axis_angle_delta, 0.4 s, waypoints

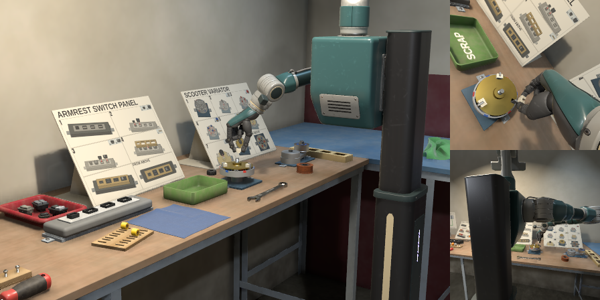R 496 -142 106, -2 -1 -100, 88 48 -3, 4, tips 16 34 124, 16 61 125, 7 44 64, -10 43 57, -21 41 52. Base. Camera -605 1492 515, 57 -80 -21, -82 -58 0

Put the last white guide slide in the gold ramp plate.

position: -0.2 0.4 -1.1; rotation: 0.11 -0.01 0.99 0.9; gripper: 0.0; thumb: 0.1 0.6 -0.1; index: 0.1 -0.5 -0.1; middle: 0.0 0.0 0.1; ring: 0.0 0.0 0.0; little: 0.0 0.0 0.0
base: 0.0 0.0 0.0
